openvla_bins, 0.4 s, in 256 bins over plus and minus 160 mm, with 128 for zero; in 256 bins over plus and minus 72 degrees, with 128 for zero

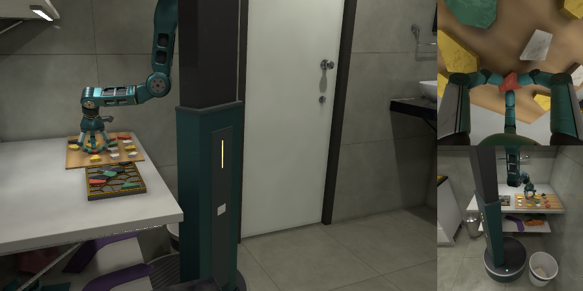R -508 24 1455, -1 96 29, 39 27 -88, 28, tips 0 -23 138, 20 11 137, -19 11 138. Base. Camera 470, 1 -96 -29

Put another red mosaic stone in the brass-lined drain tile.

128 125 127 128 128 128 23 128 130 126 126 128 126 131 127 126 128 128 128
